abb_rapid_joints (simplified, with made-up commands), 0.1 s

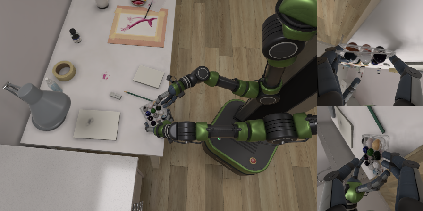R joints 64 -24 130 74 -43 112, 376 -506 63, 72 -31 -63, -58 25 -78, 51, tips 0 -34 146, 12 35 147, -12 34 146. L joints -55 51 37 17 -36 -142, 444 -483 24, -34 -60 -72, 90 -43 -7, 107, tips 0 52 146, 12 -67 144, -12 -77 145. Torso joints 457. Camera 708 -269 982, -32 -24 -92, -59 81 -1
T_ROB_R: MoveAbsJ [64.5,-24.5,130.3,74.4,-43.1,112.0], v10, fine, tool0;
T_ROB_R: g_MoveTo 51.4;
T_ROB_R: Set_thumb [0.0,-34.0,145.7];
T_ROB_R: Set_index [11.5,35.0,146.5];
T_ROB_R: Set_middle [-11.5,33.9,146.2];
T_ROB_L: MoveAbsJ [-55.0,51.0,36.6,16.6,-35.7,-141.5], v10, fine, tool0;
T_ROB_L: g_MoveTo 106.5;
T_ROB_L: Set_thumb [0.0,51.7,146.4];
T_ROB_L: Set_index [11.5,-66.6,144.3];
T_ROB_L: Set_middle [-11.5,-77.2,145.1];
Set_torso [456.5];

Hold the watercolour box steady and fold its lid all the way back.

T_ROB_R: MoveAbsJ [65.7,-24.2,130.2,80.5,-44.0,107.8], v300, fine, tool0;
T_ROB_R: g_MoveTo 49.8;
T_ROB_R: Set_thumb [0.0,-34.5,144.9];
T_ROB_R: Set_index [11.5,32.4,146.3];
T_ROB_R: Set_middle [-11.5,32.7,147.0];
T_ROB_L: MoveAbsJ [-55.0,51.0,36.6,16.9,-35.9,-141.8], v20, fine, tool0;
T_ROB_L: g_MoveTo 91.5;
T_ROB_L: Set_thumb [0.0,40.2,146.7];
T_ROB_L: Set_index [11.5,-52.4,146.8];
T_ROB_L: Set_middle [-11.5,-77.3,145.0];
